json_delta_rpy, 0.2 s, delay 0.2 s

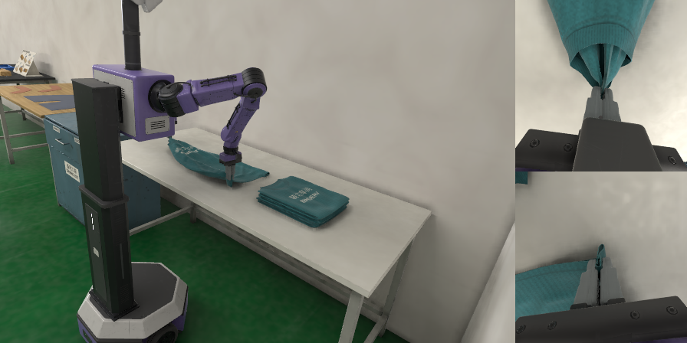R 373 -256 62, 4 -1 -100, -98 18 -5, 7. L 490 395 76, 4 -1 -100, -98 18 -4, 4. Base. Camera -669 -1258 696, 72 58 -38, 65 -75 9

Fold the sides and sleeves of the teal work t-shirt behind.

{"right": {"position": {"x": 9.0, "y": -1.3, "z": 26.2}, "rotation": {"roll": -0.2, "pitch": -1.7, "yaw": 0.6}}, "left": {"position": {"x": 3.9, "y": -0.3, "z": 24.7}, "rotation": {"roll": -0.4, "pitch": -1.6, "yaw": 0.4}, "grip": 0.04}}
